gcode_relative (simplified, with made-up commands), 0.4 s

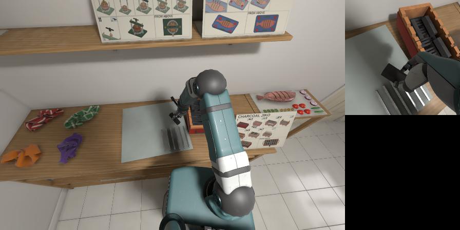R 545 224 149, -20 54 -81, 58 -61 -55, 17, tips 15 25 124, 16 69 125, 7 45 62. Base. Head 7 55. Camera 12 182 953, 57 7 -82, 12 -99 0

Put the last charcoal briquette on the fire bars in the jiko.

G91 G1 X31.5 Y-100.0 Z28.1 A1.0 B1.9 C-20.8 S2.1
